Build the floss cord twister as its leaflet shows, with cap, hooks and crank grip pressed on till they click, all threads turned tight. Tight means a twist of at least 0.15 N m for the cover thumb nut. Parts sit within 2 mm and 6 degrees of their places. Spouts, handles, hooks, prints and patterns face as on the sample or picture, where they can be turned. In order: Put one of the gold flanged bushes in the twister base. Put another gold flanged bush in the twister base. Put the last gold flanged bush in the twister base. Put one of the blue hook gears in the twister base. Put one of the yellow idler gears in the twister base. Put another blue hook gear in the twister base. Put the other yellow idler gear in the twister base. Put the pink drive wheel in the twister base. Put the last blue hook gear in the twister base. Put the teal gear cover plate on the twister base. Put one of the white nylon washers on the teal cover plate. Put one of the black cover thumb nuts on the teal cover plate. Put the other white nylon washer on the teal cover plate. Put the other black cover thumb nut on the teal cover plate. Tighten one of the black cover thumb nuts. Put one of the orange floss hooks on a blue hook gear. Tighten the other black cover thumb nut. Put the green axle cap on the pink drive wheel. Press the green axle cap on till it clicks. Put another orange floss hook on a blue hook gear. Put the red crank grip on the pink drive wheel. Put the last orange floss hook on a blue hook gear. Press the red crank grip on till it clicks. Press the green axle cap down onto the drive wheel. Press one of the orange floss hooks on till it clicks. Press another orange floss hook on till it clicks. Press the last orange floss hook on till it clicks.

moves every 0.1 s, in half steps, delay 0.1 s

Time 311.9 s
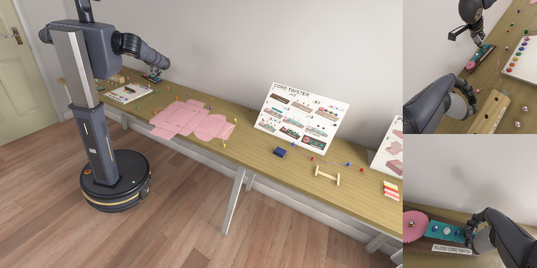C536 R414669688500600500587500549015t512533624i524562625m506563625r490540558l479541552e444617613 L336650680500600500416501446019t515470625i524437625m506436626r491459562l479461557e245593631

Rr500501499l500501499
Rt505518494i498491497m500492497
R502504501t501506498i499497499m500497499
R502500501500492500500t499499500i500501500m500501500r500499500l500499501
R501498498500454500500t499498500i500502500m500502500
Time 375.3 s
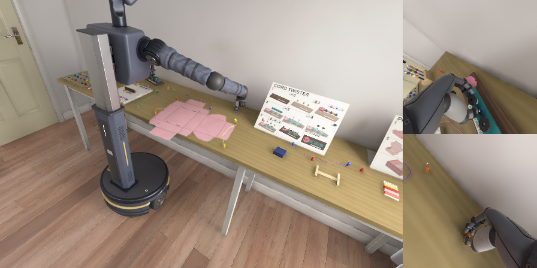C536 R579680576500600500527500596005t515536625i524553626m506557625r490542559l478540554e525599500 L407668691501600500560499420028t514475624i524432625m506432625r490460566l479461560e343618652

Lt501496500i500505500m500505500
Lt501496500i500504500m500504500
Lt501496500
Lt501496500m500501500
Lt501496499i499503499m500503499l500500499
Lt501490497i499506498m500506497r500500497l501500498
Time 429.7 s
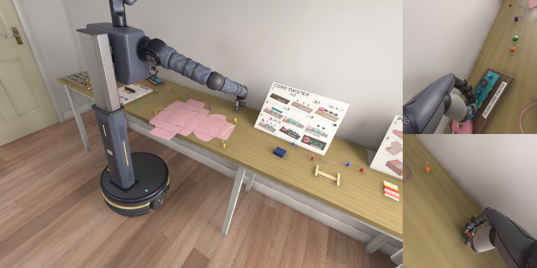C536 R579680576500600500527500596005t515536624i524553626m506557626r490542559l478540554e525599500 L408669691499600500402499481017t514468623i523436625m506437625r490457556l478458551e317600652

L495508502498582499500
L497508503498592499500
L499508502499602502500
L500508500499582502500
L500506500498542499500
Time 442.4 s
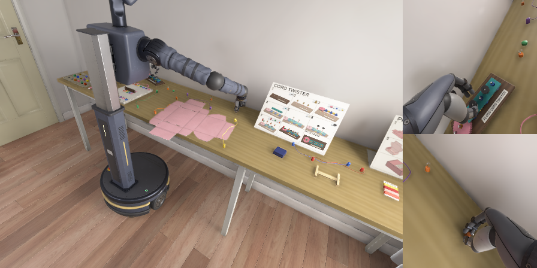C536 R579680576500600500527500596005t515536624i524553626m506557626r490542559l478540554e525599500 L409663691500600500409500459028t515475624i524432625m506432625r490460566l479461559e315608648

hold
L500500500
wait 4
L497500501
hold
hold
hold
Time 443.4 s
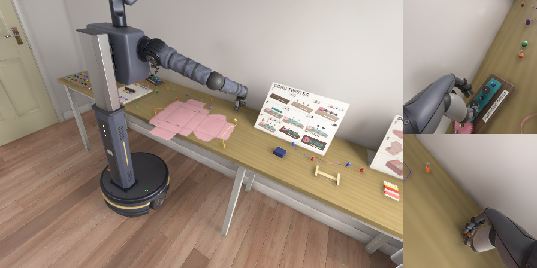C536 R579680576500600500527500596005t515536624i524553626m506557626r490542559l478540554e525599500 L408663691500600500409500459028t515475624i524432625m506432625r490460566l479461559e315607648

L499500502500470500500t500501500i500498500m500498500
L496500505500440500500
L496498505501428498500
L496498505501428498500t500501500
L495498507500426500500
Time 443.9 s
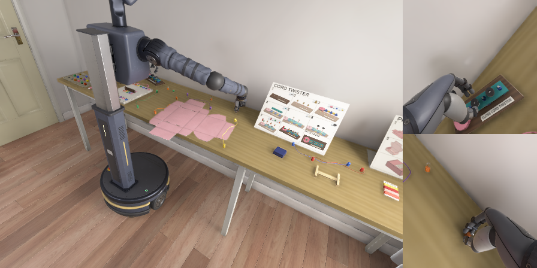C536 R579680576500600500527500596005t515536624i524553626m506557626r490542559l478540554e525599500 L408663692500600500432500426030t515475624i524430625m506430625r490460566l479461559e315611646

L495502507500430500500
L499512504500456500500
L500524500
L500530500e504504500
L500528500
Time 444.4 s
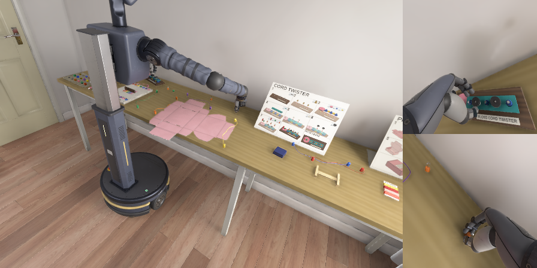C536 R579680576500600500527500596005t515536624i524553626m506557626r490542559l478540554e525599500 L407666693500600500466500406031t515476624i524430625m506430625r490460566l479461559e320617646

L500516500
hold
hold
hold
Lt500492500i500509500m500508500
Lt501496500i500502500m500502500
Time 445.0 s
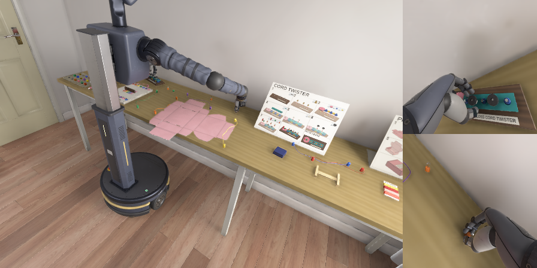C536 R579680576500600500527500596005t515536624i524553626m506557626r490542559l478540554e525599500 L407669693500600500466500406031t515476624i524430625m506430625r490460566l479461559e320617646

Lt501485496i499508498m500507497r500500498l500500499
Lt500496500i500505500m500505500r500501500l500500501
Lt500503500i500504500m500504500
Lt501494498i499503499m500503499r501500500l501500500
Lt502478492i498509496m499508495r500500497l500500497
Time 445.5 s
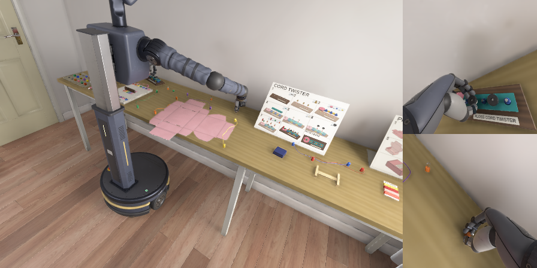C536 R579680576500600500527500596005t515536624i524553626m506557626r490542559l478540554e525599500 L407669693500600500466500406019t515471624i524437626m506436626r490460566l479461560e320617646

Lt504467486i497515494m499514493l501500497
L500502500500510500500i498516494r500500497
L497508501500530500500t504469487i498517494m500515494r500500497l501500498
L497510501500546500500l500500498
L498510499500552500500t503469486r500500497l500500498
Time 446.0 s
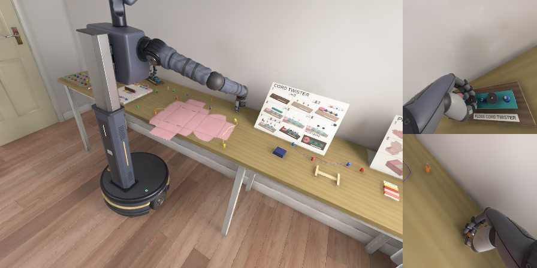C536 R579680576500600500527500596005t515536624i524553626m506557626r490542559l478540554e525599500 L407669693500600500453500412014t517467623i524437625m506438624r490460562l479461556e317615646

L500510500500554500500t501469486r500500497l500500498
L501510498499554502500
L501510498499542502500t497470486i497518493m500512495r500499498l500499498
L503510499498522499500
Lt493471486i496518493r499499498l500499498
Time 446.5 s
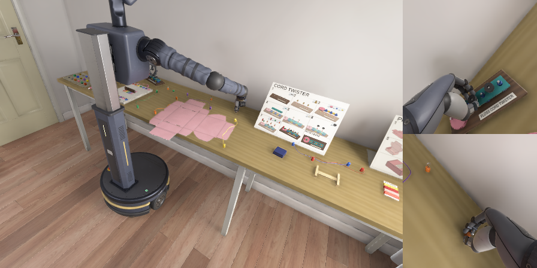C536 R579680576500600500527500596005t515536624i524553626m506557626r490542559l478540554e525599501 L406669693500600501421500438012t522466623i525437625m505440623r491460558l479460553e314610647

hold
hold
L503502497t495484495i498509498m500506498
L501498496t500499500i501500500m500501500r501500501l500500501
Lt500501500i501499500m500499500
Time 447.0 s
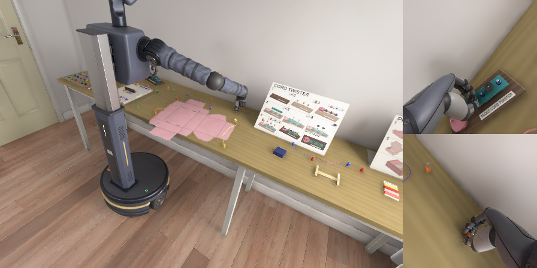C536 R579680576500600500527500596005t515536624i524553626m506557626r490542559l478540554e525599500 L407669693500600500421500439014t522467623i525436625m505439624r490460557l478459552e314609647

L503500499t500503500i500498500m500497500
Lt499503500i500497500m500496500
Lt499504500i500497500m500496500
Lm500497500
Lt499503500r500500501l500501501
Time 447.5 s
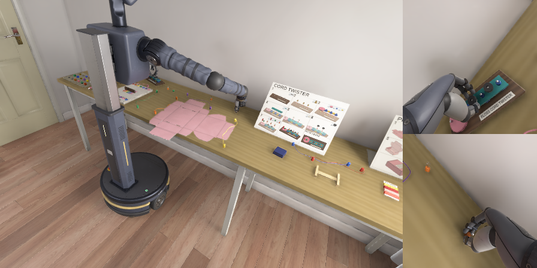C536 R580680576500600500527500596005t515536624i524553626m506557626r490542559l478540554e525599500 L407669693500600500420500440023t522472623i526432625m505434624r491460558l478459553e315610647

L498498499t496503501i499499500m501498501r499500504l500500503
L498498499500494500500t495503501m501498501r499501504l500500503
L498498499500468500500t495503501i498499500m501498501r500502503l500500503
L499500497500440500500t496502500i499499500r500500502
L501500498500426500500m500499500r500500502l500500502
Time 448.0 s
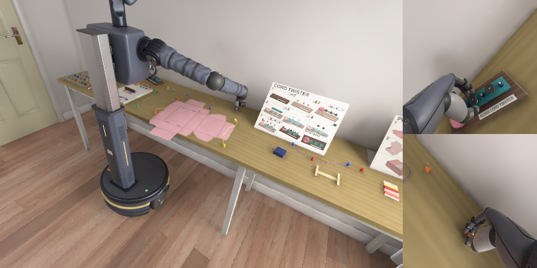C536 R579680576500600500527500596005t515536624i524553626m506557626r490542559l478540554e525599500 L406669693500600499436500423029t517475624i524431625m506432625r490461562l478460556e315612646

Rt502507498m500496498 L504498501502426501500m500499500r500500502e536532501
L504498501502452501500r500500502l500500502
Lr500499503l501501502
hold
hold
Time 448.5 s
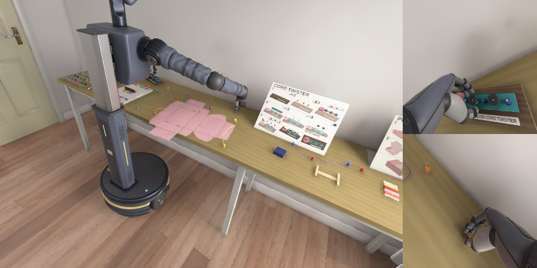C536 R579680576500600500527500596005t516536625i524553626m506557625r490542559l478540554e525599500 L407669693500600500466500406030t515476624i524431625m506431625r490460566l479460559e320616646

Lt500492500i500505500m500508500
L503500499t500490500m500510500
Lt500494500i500505500m500505500
L501502498500502500500t500497500i500505500m501500500
L501506498500520500500t500499500i500501500m500502499
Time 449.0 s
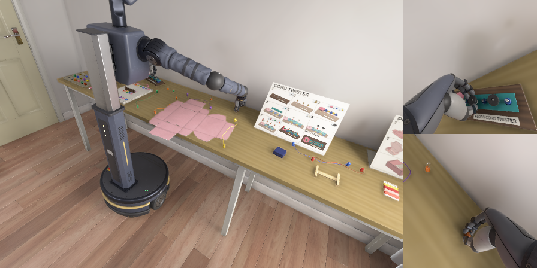C536 R579680576500600500527500596005t516536625i524553626m506557625r490542559l478540554e525599500 L407669693500600500465500406019t515470625i524436626m506436626r490460566l479461559e321617646

L499512497500540500500t501486496i499506498m500509497r500500498l500500499
L498510499500550500500t503475491i498511496m499515494r500500497l500500497
L498506499498552499500t504465484i497516494m499519491
L498504499498554499500t503467485i497516494r500500497
L501504498500550500500t501467485i497517494r500500497l501499498
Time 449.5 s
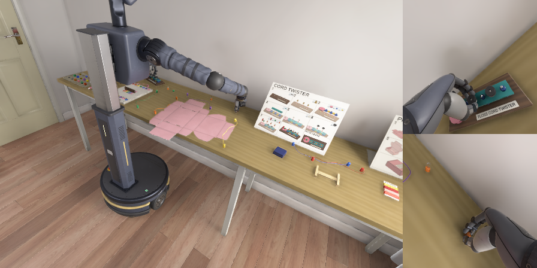C536 R579680576500600500527500596005t516536625i524553626m506557625r490542559l478540554e525599501 L407670693500600500430500429014t520467624i523437625m506439624r490460563l479461557e315611646

L501504498500532500500t498468485m499516493l501499498
Lt496469485m500514494r500500497l501499498
Lt494470487i498516494m500512495r500500497l500500498
Rt500507498m500497499 Lt493472488l500500498
Lt496480492i499512496m500509496
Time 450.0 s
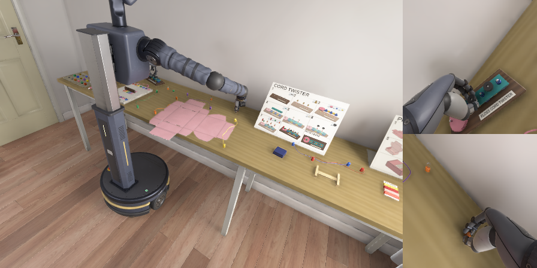C536 R579680576500600500527500596005t516536624i524553626m506557625r490542559l478540554e525599501 L407670693500600501421500439013t521467624i524437625m505440625r491460559l479460553e314609647

L501500496t498493498i499504499m500503499r500500501l500500501
L501498498t501501500i499499500m500499500
Lt500502500i499497500m500498500
L501498498t500503500i500497500m500497500
Lt499503500i500496500m500496500
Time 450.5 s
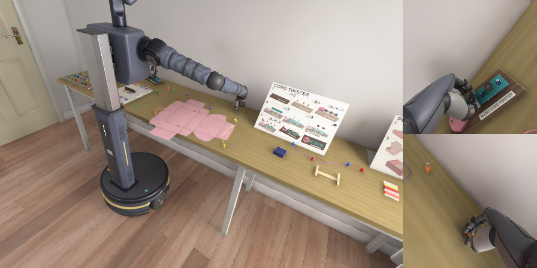C536 R579680576500600500527500596005t515536624i524553626m506557626r490542559l478540554e525599500 L407670693500600500420500439019t522469624i524434625m504437625r491460560l479460554e314609647

Lt496506500i500495500m501493500r500500502l500500502
Lt495505500i500498500m501493500r500499503
Lt495504500m502495500r500500504
Lm501499500r499499503l500500502
L498498499500496500500t498501500r499500502
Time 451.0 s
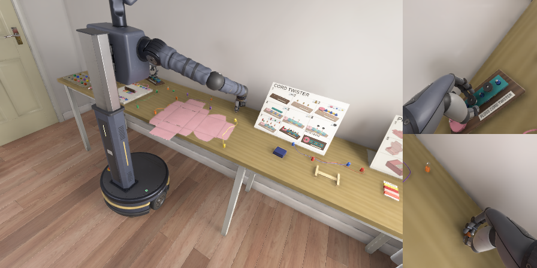C536 R579680576500600500527500596005t515536624i524553626m506557626r490542559l478540554e525599500 L407670693500600500420500439030t517475624i524431625m506430625r490460564l478460556e314609647

L499496497500468500500r500500502l500500502
L499496497500440500500
L501496498500424500500
L502498501500426500500l500501501
L504500501500452500500l501501501
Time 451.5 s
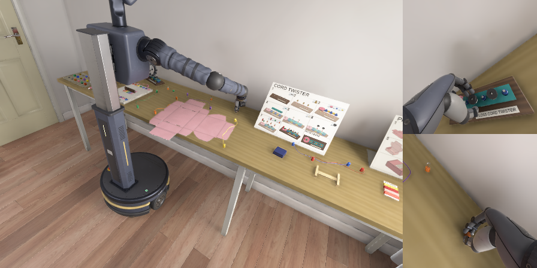C536 R579680576500600500527500596005t515536624i524553626m506557626r490542559l478540554e525599500 L407669692500600500459500409030t516476624i524431625m506430625r490460566l478460559e319616646

L502500501
hold
hold
Lt499497500i500504500m500503500
Lt499493500i500507500m500507500
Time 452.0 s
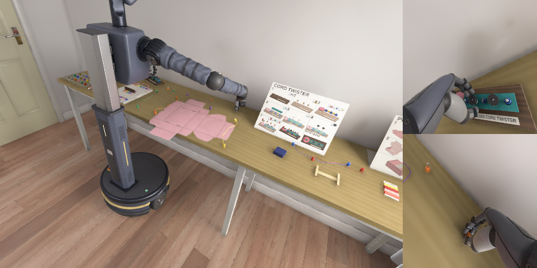C536 R579680576500600500527500596005t515536624i524553626m506557626r490542559l478540554e525599500 L407669692500600500466500406029t516475624i524431625m506431625r490460566l479461559e321617646

L503500499t500492498i499504499m500503499r500500499l500500499
Lt500499500i500501500m500502500r499500500l500501500e500494504
Lt500500501i500499500
Lt501490498i499507499m500507499r500500499l500500499
Lt503475491i498514496m499512495r500500497l500500498
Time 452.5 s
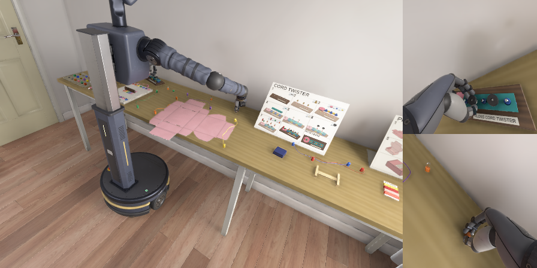C536 R579680576500600500527500596005t515536624i524553626m506557626r490542559l478540554e525599500 L407669692500600500466500406020t515470624i524435625m506435625r490460566l479461559e321616646

Lt503472488i498516495m499514494l501500497
L498500499500504500500m499514494r500500497l501499497
L498506499500522500500t504471487i498516494m500515493r500500497
L498510499500544500500l501499498
L498510499500554500500t504471486r500500497l500500498
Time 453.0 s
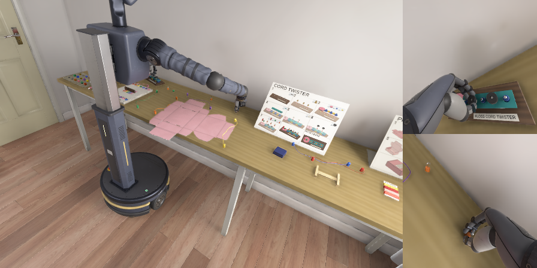C536 R579680576500600500527500596005t515536624i524553626m506557626r490542559l478540554e525599500 L407669692500600500451500413014t516467623i524437625m505437624r490460561l479460555e318614646

L498510499500558500500i497516494l500500498
L500510500499558502500
L503508499497554501500t498472487i497518493r500499498l500499498
L503508497498536499500t495472487m500511495r500499498
hold
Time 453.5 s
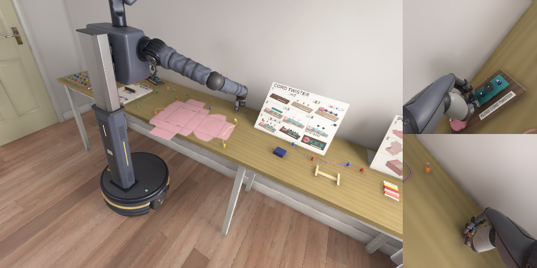C536 R579680576500600500527500596005t515536624i524553626m506557626r490542559l478540554e525599501 L407669693500600500418500443012t523466623i524437625m505440623r490459558l479459552e314609647

Lt492472487m501510496r500499498l500499499
hold
Lt494479492i497513496m501508497r500499499
L501502496t497493498i499504499m500503499r500500501
L501498496t500501500i500499500m499500500r500501501l500501501
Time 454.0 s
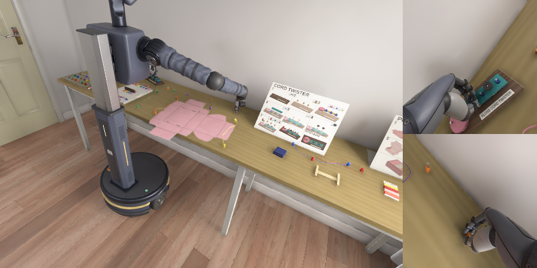C536 R579680576500600500527500596005t515536624i524553626m506557626r490542559l478540554e525599500 L407669693500600500418500443013t522466623i524436625m505439623r490458556l478458551e314608647

Lt500502500i500498500m500498500
Lt500503500i500497500m500497500
Lt499503500i500497500m500496500
hold
Li500500499m500499499
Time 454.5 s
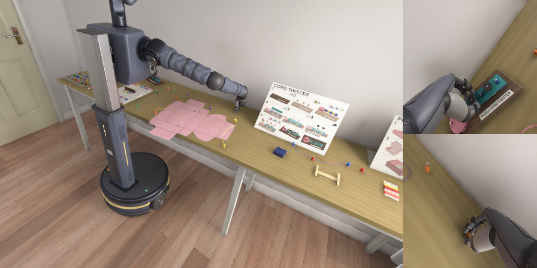C536 R580680576500600500527500596005t515536624i524553626m506557626r490542559l478540554e525599500 L407669692500600500417500444022t523470623i524432625m504435624r490459557l478459552e314608647

L500500500i500501500
Lt500501500i500500499
L499498502i500499500
L498498499500482500500
L498498499499450502500t499502501m500500501r500500502l501500501
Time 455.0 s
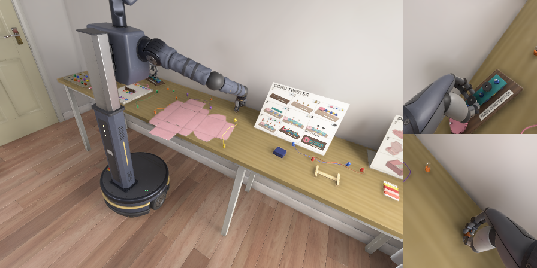C536 R579680576500600500527500596005t515536624i524553626m506557626r490542559l478540554e525599500 L407669692500600500420500440023t522471623i524432625m504435623r490459557l478459552e314609647

L499498497500426500500t496503501m501498502l501502502
L502498501502418501500
L504498501502430501500r500500502l500501502e536532501
L504500501500462500500t498502500m501499500r500501503
L499500502t498502500i500499500m501498500r500502503l500500502
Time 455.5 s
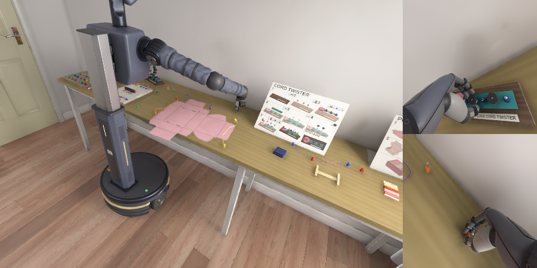C536 R580680576500600500527500596005t515536624i524553626m506557626r490542559l478540554e525599500 L407669692500600500466500406027t519474624i524432625m505433625r491460561l478461555e320616646

Lt497502501i499499501r500501503
Ll500500502
Lt498494501i500506501m500507501r499499504l500500504
L502500501t499496499i500502500m500501500
Lt501483496i499508498m500507498r500499500l501500501
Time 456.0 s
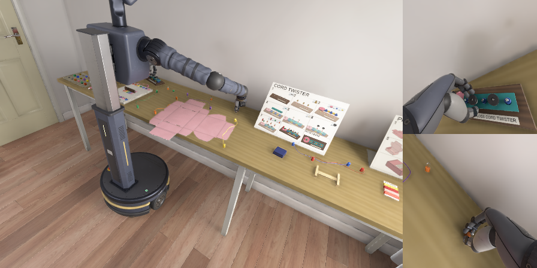C536 R579680576500600500527500596005t515536624i524553626m506557626r490542559l478540554e525599500 L407669692500600500466500406023t515472625i524434626m506435626r490460566l478461559e321616646

Lt500495500i500506500m500505500r500499500l501500501
Lt500503500i500502500m500504500
Lt501493498i499504499m500502499l500499500
Lt503476491i498510496m500508495r500500498l500500498
Lt504463483i497517493m499514492r500500497
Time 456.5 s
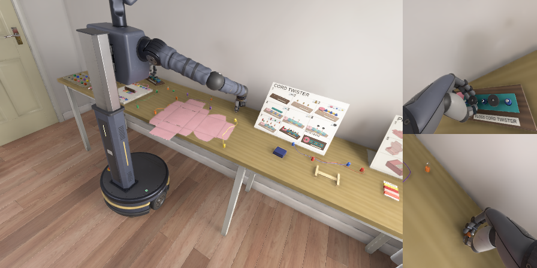C536 R579680576500600500527500596005t515536624i524553626m506557626r490542559l478540554e525599500 L407669692500600500466499406017t515469624i523436625m506437624r490459565l479461559e321616646

L501502498500514500500t505464483i498517493m499515493l501500497
L498508499500542500500t505464482i497519492m499517492r500500497
L498512499500564500500r500500497l501499497
L500512500500572500500i497519493m501516493
L499510502500560500500t502466483r500500497l500500498
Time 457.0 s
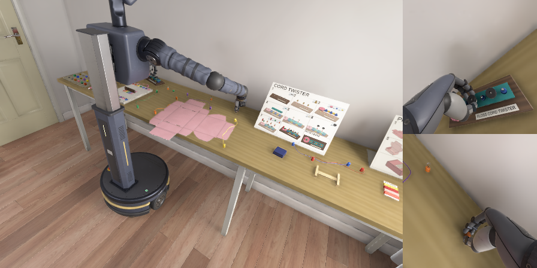C536 R579680576500600500527500596005t515536624i524553626m506557626r490542559l478540554e525599501 L407669692499600500432500426013t519466623i523436625m504439623r490460561l479460555e316611647

L500508500498532499500m501514494l500500498
hold
L503510497t495467484i497521492m500511495r500499498l500499498
L503510497500502500500
Lt494468484i496520492r500499498
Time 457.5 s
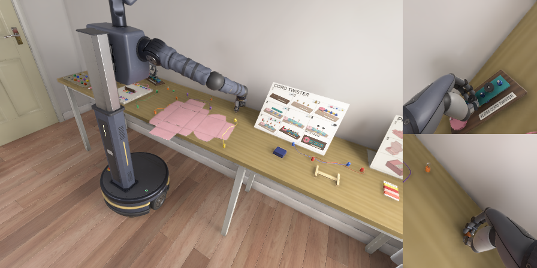C536 R579680576500600500527500596005t515536624i524553626m506557626r490542559l478540554e525599501 L407669693500600500423500437012t522466623i525438625m504440623r490459558l479459552e315609647

Lt494468485i496517493r500499499l500499499
Lt493470486m501511496
hold
Lt493470486i496516494r499499499
Lt492471487m501511495
Li496515494
L500506500t495482494i498510497m501507497
L500502500t499497499i500502500m500501500
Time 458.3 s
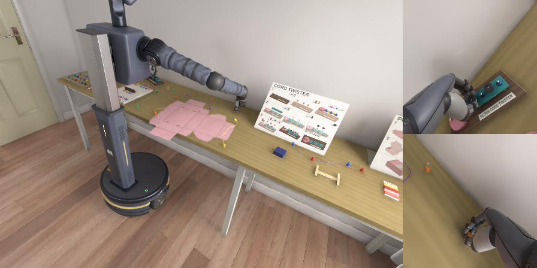C536 R579680576500600500527500596005t515536624i524553626m506557626r490542559l478540554e525599500 L407669692500600501423501437013t520466623i524437625m505439624r490458556l478458551e314609647

L500498500t501501500i501499500m500499500
Lt501502500i500498500m500498500r501500500
Lt500503500i500497500m500497500
Lt498505500i500496500m500495500r500501502l500501501
Lt496506501i499495500m501494501
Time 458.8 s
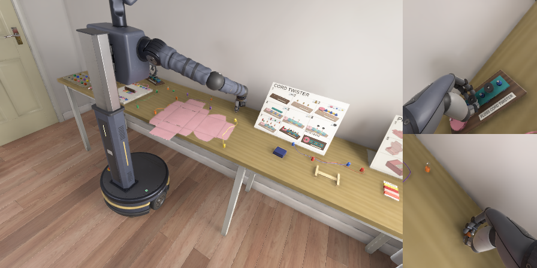C536 R579680576500600500527500596005t515536624i524553626m506557626r490542559l478540554e525599500 L407669693500600500422500437020t521470624i525434625m504436624r491458556l478458551e314609647

Lt495505501i499498500m502494501r500502506l500502505
Li499499500m502498501r500501504l501501504
Lm501499500l501502504
L500498500t499501500r500500502l501501503
L500498500500488500500r500500502
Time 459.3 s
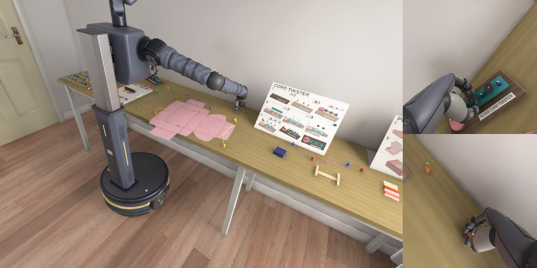C536 R579680576500600500527500596005t515536624i524553626m506557626r490542559l478540554e525599500 L407669692500600500422500437030t516476624i524431625m506431625r490460562l479461556e314609647

L498498499500462500500r500500502e507510498
L499500497500438500500t499500500r500500502l500500502
L502500501500428500500r500500502
L502500501500436500500r500500502
L502500501500464500500l500499501
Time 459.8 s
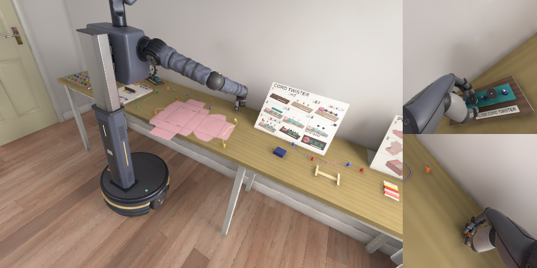C536 R579680576500600500527500596005t515536624i524553626m506557626r490542559l478540554e525599500 L407669692500600500457500410030t515476624i524431625m506430625r490460565l479462559e319615646

hold
hold
Lt500497500i500502500m500502500
Lt500495500i500505500m500510500
L503500499t500495500
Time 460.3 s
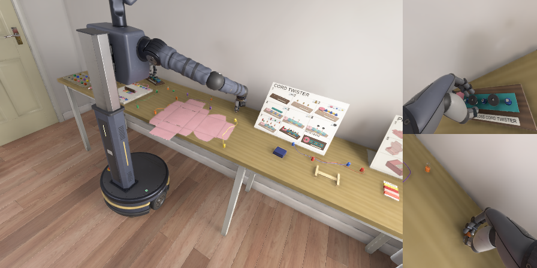C536 R579680576500600500527500596005t515536624i524553626m506557626r490542559l478540554e525599501 L407669692500600500466500406028t515475624i524432625m506431625r490460566l478461560e320616646

Lt500495500i500505500m500505500
L501500498t500496500i500505500m500499500
Lt500497499i499502500m500503499
Lt502484495i498507498m500511496r500500498l501500498
Lt503476491i498512496m499516494r500500497
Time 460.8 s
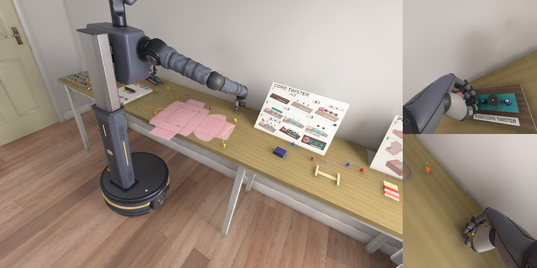C536 R579680576500600500527500596005t515536624i524553626m506557626r490542559l478540554e525599501 L407669692500600500466500406019t515470624i524436626m506436626r490460566l478461560e321616646

Lt503474490i498514495m499516493l501500497
L499504497500518500500t504472488i498515494m499517492r500500497l501500497
L499510497500542500500r500500497
L498512499500556500500t503478492i498511496m500513494r500500497l500500498
L498510499500558500500t501475490i497512495m499514493r500500497l500500498e476468506
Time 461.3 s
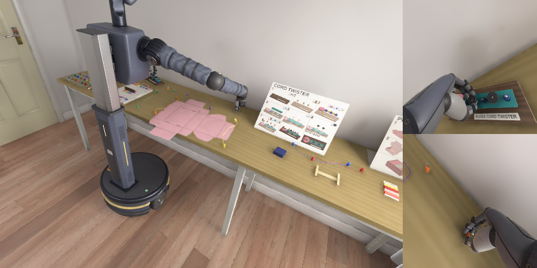C536 R579680576500600500527500596005t515536624i524553626m506557626r490542559l478540554e525599501 L407669692500600500448500414015t517468624i524438625m506439625r490460561l479461556e317613646

L501508498499560502500t500472488i497514494m499515493l500500498
L501508498497558501500t498471487i497516494r500499497l500499498
L501508498498540499500t497470486i498518494l500499498
Lt495470486l500499498
L501506496500506500500t493470486i498519493r499499499
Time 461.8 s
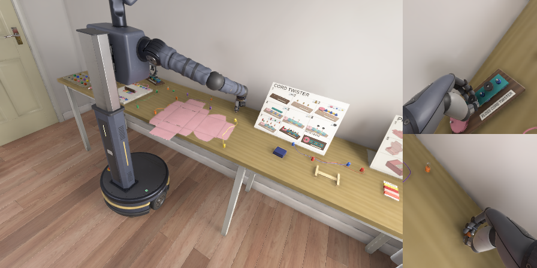C536 R579680576500600500527500596005t515536624i524553626m506557626r490542559l478540554e525599500 L407669693500600500417500444012t523467623i524436625m504442623r491459558l479460553e314607648

hold
Lt491472488i497517494m501512495r499499499l500499499
Lt490474488i496516494m501511495r500499499
Lt489475489i496515495m501510496
Lt489476490i497514495r500499499
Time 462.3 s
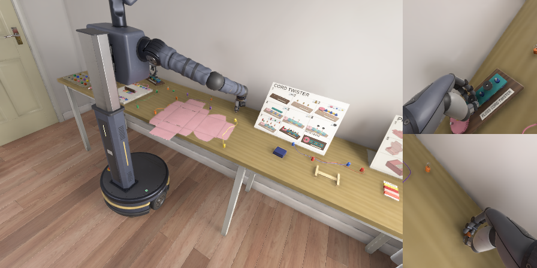C536 R579680576500600500527500596005t515536624i524553626m506557626r490542559l478540554e525599500 L407669693500600501416501445012t521467623i524437625m504441624r490458556l478458551e314607648

Lt489476490m502510496
Lt488477490
Lt488477490i497513495
Lt488478491m501510496
Lt491481493i497510497m500508497
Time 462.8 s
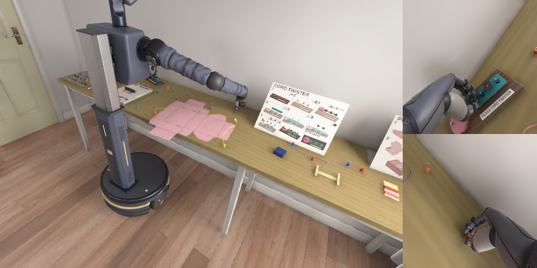C536 R579680576500600500527500596005t515536624i524553626m506557626r490542559l478540554e525599500 L407669693500600501416501445014t518468624i525438625m506440625r490457556l478458551e314607648

L501504498t497491498i499504499m500504499
L499500497t502500500i501499501m500501500
L498498499t502501500i501498500m500499500
Lt501503499i500497499m500498499
Lt500504499i500496499m500497499
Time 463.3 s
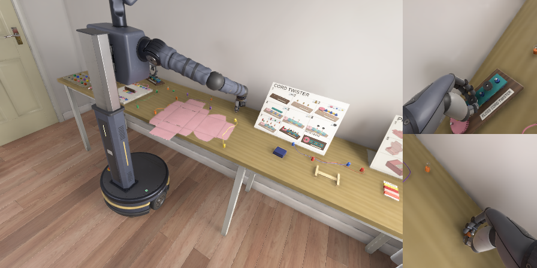C536 R579680576500600500527500596005t515536624i524553626m506557626r490542559l478540554e525599500 L407669693500600500416500445019t519470624i526435625m505437625r490457556l478458551e314607648

Lt498505500i499494500m500493499r500500503l500501503
Lt497504501m501493500r500501504
Li499499501r500502507l501502506
Lt498502501i499500501r500501504
L501498498i499501500m500500501r500500504l500500503
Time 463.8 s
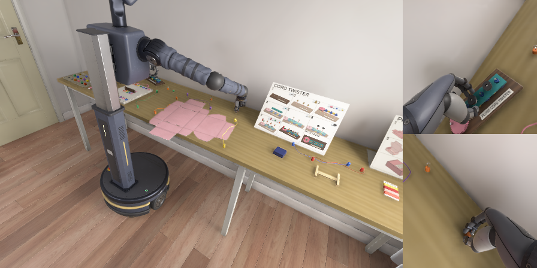C536 R579680576500600500527500596005t515536624i524553626m506557626r490542559l478540554e525599500 L407669692500600500416500445031t516476624i524430626m506430625r490459562l479460556e314607648

L501498498500486500500t499500500m500501500r500500502l500500502
L499498497499454502500m500501500r500500502l500500502e505532487
L499498497500426500500r500500502l501501502
L500498500500412500500r500500502
L503498503501424498500
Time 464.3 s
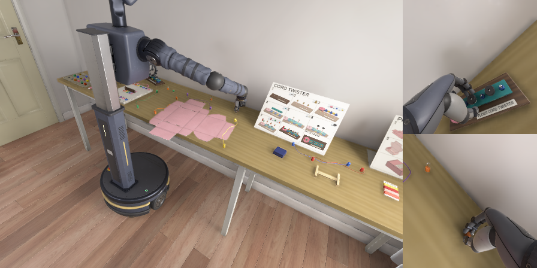C536 R579680576500600500527500596005t515536624i524553626m506557626r490542559l478540554e525599500 L407669692500600499449499414030t515476624i524431625m506430625r490459565l479461559e317614646

L503498503502456501500r500501501
L499500502
hold
hold
Lt500495500i500506500m500506500
